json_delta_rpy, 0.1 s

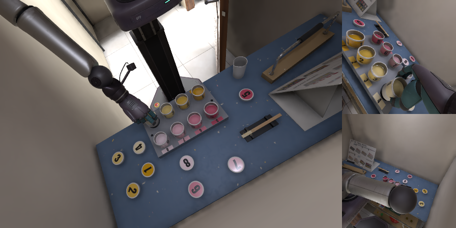R 374 -187 103, 0 0 -100, 93 38 0, 47, tips 14 12 124, 24 74 125, 5 75 125, -10 43 56, -22 41 51. Base. Camera 733 -88 697, -47 -2 -88, 43 87 -25

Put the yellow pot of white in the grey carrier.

{"arm": {"position": {"x": 0.0, "y": 0.6, "z": -2.1}, "rotation": {"roll": 0.0, "pitch": 0.0, "yaw": -0.2}, "grip": 0.34}}
